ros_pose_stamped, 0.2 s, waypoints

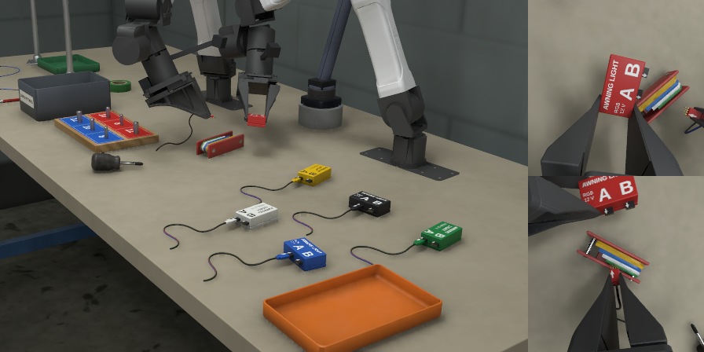R 322 -6 77, -22 42 -88, 67 72 17, 9. L 239 54 69, 34 32 -88, 77 -63 7, 34. Camera 1172 1123 472, -62 -70 -35, -75 66 2
right_pose: {position: {x: 0.3217, y: -0.0056, z: 0.0772}, orientation: {x: -0.337, y: -0.909, z: -0.161, w: 0.182}}
right_gripper: {position: 0.0088}
left_pose: {position: {x: 0.2393, y: 0.0536, z: 0.0685}, orientation: {x: -0.874, y: -0.423, z: -0.230, w: 0.069}}
left_gripper: {position: 0.0344}

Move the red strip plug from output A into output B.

right_pose: {position: {x: 0.3260, y: -0.0013, z: 0.0844}, orientation: {x: -0.335, y: -0.909, z: -0.167, w: 0.183}}
right_gripper: {position: 0.0000}
left_pose: {position: {x: 0.2418, y: 0.0505, z: 0.0684}, orientation: {x: -0.874, y: -0.422, z: -0.233, w: 0.061}}
left_gripper: {position: 0.0243}
